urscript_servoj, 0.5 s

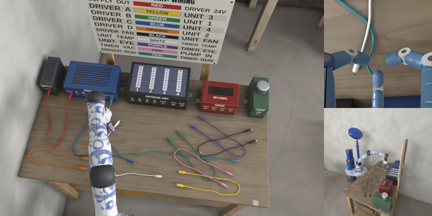R joints -9 40 10 63 -6 81 -37, 593 136 39, -6 -1 -100, 57 82 -4, 26, tips 0 -22 132, 18 10 132, -18 11 132. Torso joints 368. Base. Camera 62 -193 1478, 41 5 -91, 12 -99 0
servoj([-0.1520, 0.6942, 0.1770, 1.1022, -0.1067, 1.4161, -0.6450])
rq_move(208)
set_thumb([0.000, -0.022, 0.132])
set_index([0.018, 0.010, 0.132])
set_middle([-0.018, 0.011, 0.132])
set_torso([0.368])
set_base([0.000, 0.000, 0.0000])

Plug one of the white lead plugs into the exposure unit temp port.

servoj([-0.1949, 0.6302, 0.0499, 1.1968, 0.0008, 1.3234, -0.0424])
rq_move(207)
set_thumb([0.000, -0.022, 0.133])
set_index([0.019, 0.010, 0.132])
